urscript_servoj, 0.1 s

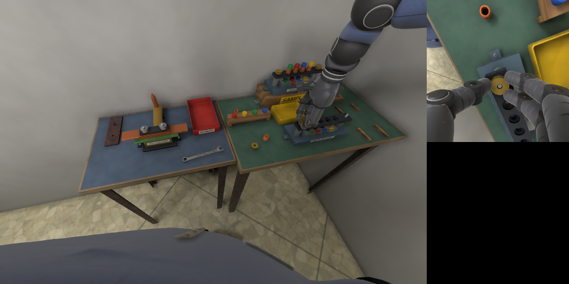R joints 122 41 -118 123 -73 17 166, 636 -205 108, 0 -1 -100, 100 6 0, 18, tips 0 -21 176, 15 19 178, -15 20 178. Torso joints 548. Base. Camera 127 14 555, 57 16 -80, 27 -96 -1
servoj([2.1376, 0.7089, -2.0561, 2.1517, -1.2726, 0.2927, 2.8921])
rq_move(225)
set_thumb([0.000, -0.021, 0.176])
set_index([0.015, 0.019, 0.178])
set_middle([-0.015, 0.020, 0.178])
set_torso([0.548])
set_base([0.000, 0.000, 0.0000])

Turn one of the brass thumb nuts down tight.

servoj([2.1578, 0.6990, -2.0862, 2.1512, -1.2467, 0.2989, 2.7644])
rq_move(219)
set_thumb([0.000, -0.024, 0.176])
set_index([0.015, 0.022, 0.178])
set_middle([-0.015, 0.022, 0.178])
set_base([0.000, 0.000, 0.0003])
